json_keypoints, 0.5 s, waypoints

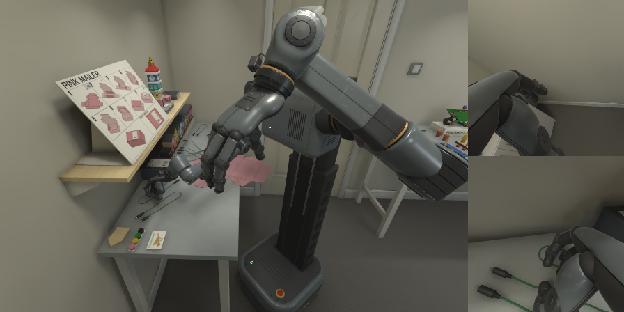R 576 -346 46, 43 18 -89, 27 -96 -6, 11, tips 17 27 108, 26 65 109, 6 44 75, -13 40 66. L 557 240 523, 0 0 -100, -100 0 0, 96, tips 17 13 122, 29 -106 123, 6 -107 125, -18 -107 121. Base. Camera 769 509 743, -53 -68 -51, -79 61 0
{"right": {"points": [524.7, -367.4, 152.7, 571.6, -331.4, 47.1, 579.9, -361.0, 45.2], "thumb": [17.3, 27.4, 107.5], "index": [25.6, 65.3, 109.1], "middle": [5.6, 44.1, 74.5], "ring": [-13.1, 40.3, 66.3]}, "left": {"points": [556.4, 240.1, 642.9, 498.5, 240.3, 522.8, 614.5, 240.3, 522.9], "thumb": [16.9, 12.6, 122.0], "index": [29.1, -106.0, 123.5], "middle": [5.6, -106.9, 124.6], "ring": [-18.0, -107.0, 121.0]}, "base": [0.0, 0.0, 0.000]}

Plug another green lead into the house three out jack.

{"right": {"points": [555.8, -358.2, 137.8, 601.3, -319.0, 32.8, 611.4, -348.3, 30.8], "thumb": [17.1, 28.0, 107.6], "index": [25.4, 65.1, 109.0], "middle": [5.6, 43.9, 74.1], "ring": [-13.4, 41.0, 65.7]}, "left": {"points": [556.3, 240.0, 643.0, 498.4, 240.2, 522.9, 614.4, 240.1, 523.0]}}
